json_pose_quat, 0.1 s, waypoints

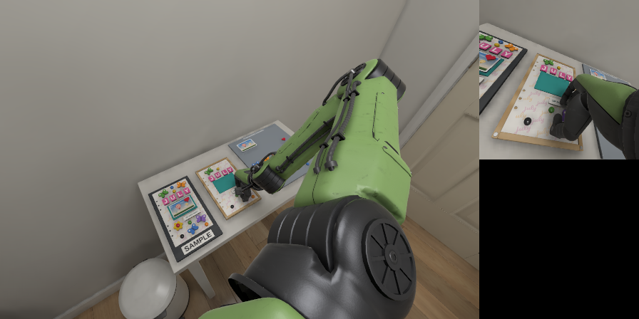R 344 -371 2, 4 15 -99, 86 -52 -5, 12, tips 18 28 107, 18 66 106, 6 44 74, -10 40 66. Base. Head -51 48. Camera 99 -61 624, 42 -52 -75, -78 -63 0
{"arm": {"position": [0.344, -0.371, 0.002], "rotation": [0.057, -0.869, -0.489, -0.053], "gripper": 0.012, "thumb": [0.018, 0.028, 0.107], "index": [0.018, 0.066, 0.106], "middle": [0.006, 0.044, 0.074], "ring": [-0.010, 0.040, 0.066]}, "base": [0.000, 0.000, 0.000], "head": [-0.893, 0.841]}

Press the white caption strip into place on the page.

{"arm": {"position": [0.343, -0.370, 0.004], "rotation": [0.059, -0.868, -0.491, -0.050], "gripper": 0.011, "thumb": [0.017, 0.028, 0.107], "index": [0.018, 0.066, 0.109]}, "head": [-0.876, 0.843]}
